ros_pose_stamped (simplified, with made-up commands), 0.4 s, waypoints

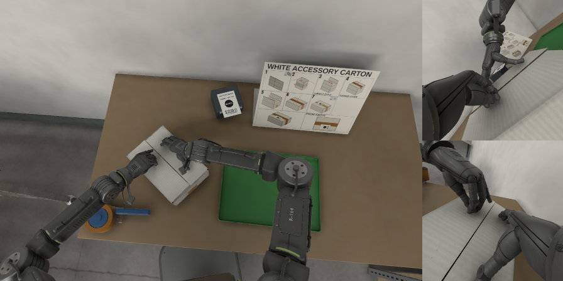R 516 -8 106, -14 23 -96, 81 59 2, 81, tips 12 -32 89, 18 110 90, 4 111 91, -11 110 88, -26 105 70. L 502 71 118, 28 -38 -88, -52 71 -47, 0, tips 12 -46 102, 20 -40 101, 2 -45 107, -10 -42 102, -23 -74 92. Base. Camera 237 -105 1066, 32 -5 -95, -17 -99 0
right_pose: {position: {x: 0.5156, y: -0.0079, z: 0.1061}, orientation: {x: -0.449, y: -0.883, z: -0.069, w: 0.116}}
right_gripper: {position: 0.0806}
right_thumb: {thumb_x: 0.0124, thumb_y: -0.0315, thumb_z: 0.0892}
right_index: {index_x: 0.0181, index_y: 0.1097, index_z: 0.0898}
right_middle: {middle_x: 0.0043, middle_y: 0.1112, middle_z: 0.0909}
right_ring: {ring_x: -0.0109, ring_y: 0.1104, ring_z: 0.0878}
right_little: {little_x: -0.0256, little_y: 0.1048, little_z: 0.0703}
left_pose: {position: {x: 0.5018, y: 0.0714, z: 0.1175}, orientation: {x: -0.298, y: 0.923, z: -0.233, w: 0.075}}
left_gripper: {position: 0.0000}
left_thumb: {thumb_x: 0.0116, thumb_y: -0.0458, thumb_z: 0.1024}
left_index: {index_x: 0.0196, index_y: -0.0395, index_z: 0.1014}
left_middle: {middle_x: 0.0024, middle_y: -0.0447, middle_z: 0.1069}
left_ring: {ring_x: -0.0102, ring_y: -0.0419, ring_z: 0.1024}
left_little: {little_x: -0.0233, little_y: -0.0742, little_z: 0.0920}
base: {forward: 0.0000, left: 0.0000, turn_left: 0.000}

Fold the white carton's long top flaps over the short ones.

right_pose: {position: {x: 0.5347, y: -0.0351, z: 0.1759}, orientation: {x: -0.447, y: -0.876, z: -0.085, w: 0.162}}
right_thumb: {thumb_x: 0.0122, thumb_y: -0.0315, thumb_z: 0.0894}
right_index: {index_x: 0.0181, index_y: 0.1095, index_z: 0.0899}
right_middle: {middle_x: 0.0024, middle_y: 0.1079, middle_z: 0.0933}
right_ring: {ring_x: -0.0101, ring_y: 0.1112, ring_z: 0.0880}
right_little: {little_x: -0.0255, little_y: 0.1051, little_z: 0.0696}
left_pose: {position: {x: 0.4765, y: 0.1034, z: 0.1881}, orientation: {x: -0.302, y: 0.920, z: -0.238, w: 0.077}}
left_thumb: {thumb_x: 0.0086, thumb_y: -0.0338, thumb_z: 0.1054}
left_index: {index_x: 0.0216, index_y: -0.0425, index_z: 0.1024}
left_middle: {middle_x: 0.0031, middle_y: -0.0407, middle_z: 0.1051}
left_ring: {ring_x: -0.0103, ring_y: -0.0416, ring_z: 0.1024}
left_little: {little_x: -0.0231, little_y: -0.0756, little_z: 0.0914}
base: {forward: 0.0001, left: 0.0001, turn_left: 0.000}
